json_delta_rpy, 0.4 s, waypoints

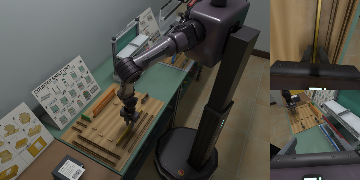R 416 -185 314, 11 83 -54, 99 -14 0, 110. L 233 419 35, 0 0 -100, -97 -25 0, 22. Base. Camera -381 1006 1137, 50 -52 -69, -72 -70 0

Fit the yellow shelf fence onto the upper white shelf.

{"right": {"position": {"x": 0.2, "y": 0.1, "z": -0.1}}, "left": {"position": {"x": 0.4, "y": -0.4, "z": -0.4}, "grip": 0.00}}
